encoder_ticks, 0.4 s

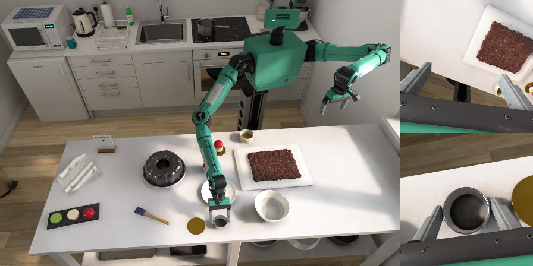R joints 57 50 -68 51 65 -37 18, 786 -596 35, 60 -13 -79, -21 -98 0, 77. L joints 113 25 -92 92 -69 97 -112, 573 70 440, 0 0 -100, 0 -100 0, 110. Torso joints 795. Base. Camera 1437 -870 1443, -66 18 -73, 29 96 -2
2695,2611,1275,2624,2785,1629,2256,77,3334,2336,999,3096,1264,3149,770,110,795,0,0,2048

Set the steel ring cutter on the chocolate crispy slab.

2695,2616,1276,2632,2785,1626,2259,61,3334,2336,999,3095,1263,3149,770,110,795,0,0,2048
